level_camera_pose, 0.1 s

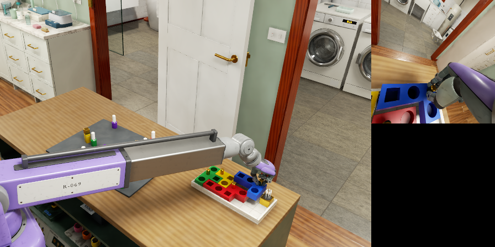R 330 894 1065, 0 100 2, 97 0 26, 7, tips 15 37 122, 24 59 122, 7 59 123, -8 28 64, -17 31 56. Base. Camera 982, 3 52 86, 100 -5 0
R582724516500600502597500526007t500500500i500500500m500500500r500500500l500500500 B500500500

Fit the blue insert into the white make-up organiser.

R582724516501600501597499525000t501519492i499493498m499490495r500500498l500500502
